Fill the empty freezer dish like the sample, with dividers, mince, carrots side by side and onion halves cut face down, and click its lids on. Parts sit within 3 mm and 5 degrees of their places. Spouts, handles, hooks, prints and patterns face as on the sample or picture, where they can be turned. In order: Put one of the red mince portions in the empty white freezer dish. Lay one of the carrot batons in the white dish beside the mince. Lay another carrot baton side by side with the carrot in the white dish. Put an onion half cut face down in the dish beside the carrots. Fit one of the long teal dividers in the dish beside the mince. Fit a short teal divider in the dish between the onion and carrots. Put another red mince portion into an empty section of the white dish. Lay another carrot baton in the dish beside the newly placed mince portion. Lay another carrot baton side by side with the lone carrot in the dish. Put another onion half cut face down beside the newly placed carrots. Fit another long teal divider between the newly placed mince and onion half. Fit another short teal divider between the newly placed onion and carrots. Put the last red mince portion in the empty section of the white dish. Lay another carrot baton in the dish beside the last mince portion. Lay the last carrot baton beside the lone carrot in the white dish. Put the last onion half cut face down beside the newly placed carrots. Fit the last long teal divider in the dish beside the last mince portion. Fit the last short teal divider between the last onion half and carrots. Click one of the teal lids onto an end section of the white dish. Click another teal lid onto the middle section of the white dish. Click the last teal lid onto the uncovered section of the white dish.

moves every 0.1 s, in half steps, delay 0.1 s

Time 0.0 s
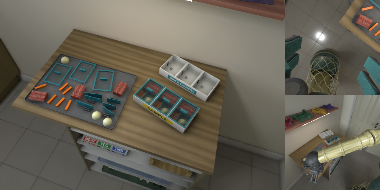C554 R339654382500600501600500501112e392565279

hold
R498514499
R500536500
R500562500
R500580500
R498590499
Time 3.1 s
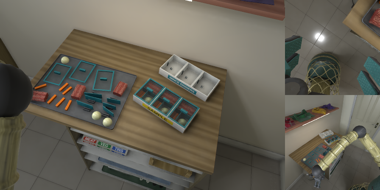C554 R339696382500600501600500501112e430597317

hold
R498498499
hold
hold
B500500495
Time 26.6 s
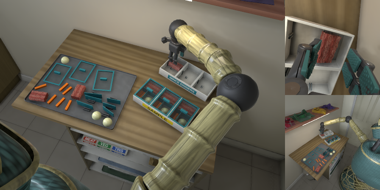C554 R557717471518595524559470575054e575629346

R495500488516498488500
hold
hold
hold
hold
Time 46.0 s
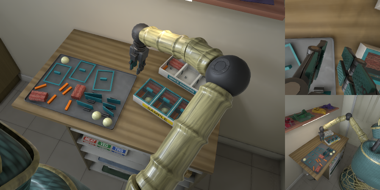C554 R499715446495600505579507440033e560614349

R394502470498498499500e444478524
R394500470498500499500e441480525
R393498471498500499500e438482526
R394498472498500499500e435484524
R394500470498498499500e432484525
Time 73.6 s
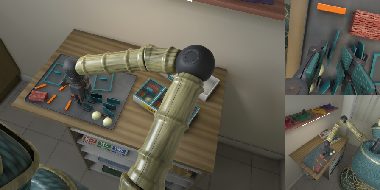C554 R438726399500600500534500594030e542621365

R500512500e499510506
R501508498e503508504
Re502504501
hold
R500498500
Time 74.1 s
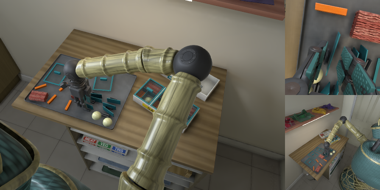C554 R437729400500600500534500594030e541623366

hold
R500500500500500500470
hold
hold
hold
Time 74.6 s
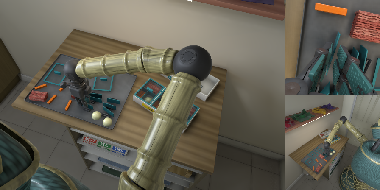C554 R437729400500600500534500594002e542623366

hold
hold
R500478500
R502454501
R509432505e517474477
R520426513e526478473
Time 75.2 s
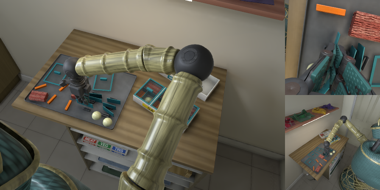C554 R438724400500600500534500594002e542620364

R549436531500502500500e543484466
R577452546500504500500e558496463
R592470552500510500500e563506464
R597482557501514498500e557510467
R597492557501514498500e550514470
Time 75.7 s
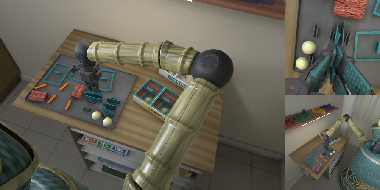C554 R453709409499600500537500593002e555618355

R597496557501514498500e547514473
R597498557501514498500e543516475
R598500558501514498500e539518478
R597500557500516500500e536520481
R597500557500516500500e530516482
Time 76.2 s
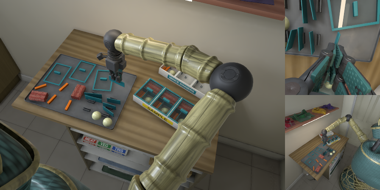C554 R479708424500600500549500587002e568622348

R598500558501514498500e526516485
R598500558501514498500e522518489
R597500557501516498500e518518492
R597500557501516498500e516518495
R597500557501514498500e513516498
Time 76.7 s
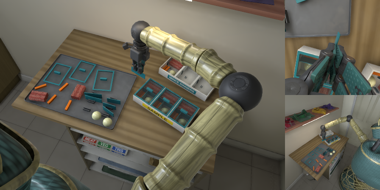C554 R506708440499600499561501579002e575628344

R596500559501514498500e506514501
R596502559501514498500e504520505
R596504559501514498500e502522508
R597508557503516499500e500522513
R593512555503516499500e495524518
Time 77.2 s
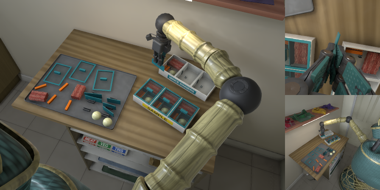C554 R533709455499600499571501570002e577633346

R583518549501514498500e491526520
R572524543501514498500e490526522
R551526532502510496500e492524519
R533524523501508498500
R514514512
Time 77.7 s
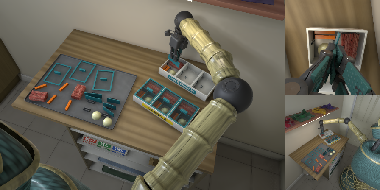C554 R555714467499600500580501560002e575640351

hold
R496500500
hold
hold
R498500499
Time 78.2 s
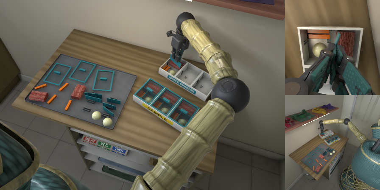C554 R556716469500600500581500559002e575642352

hold
R496498498
hold
hold
hold
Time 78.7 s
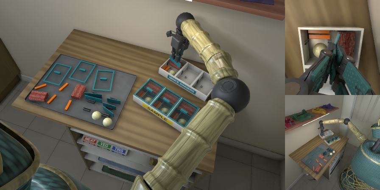C554 R556716469500600500581500559002e575642352

R500510500
R500522500501498498500
R500522500501484498500
R500512500500470500500
R500510500502464501500
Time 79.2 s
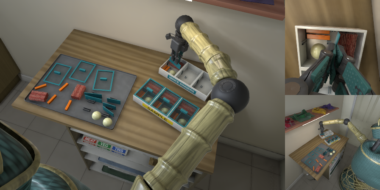C554 R556720469500600500576500565002e575643352

R498512499502466501500
R498518499500478500500
R499520502e503516504
R497514501
hold
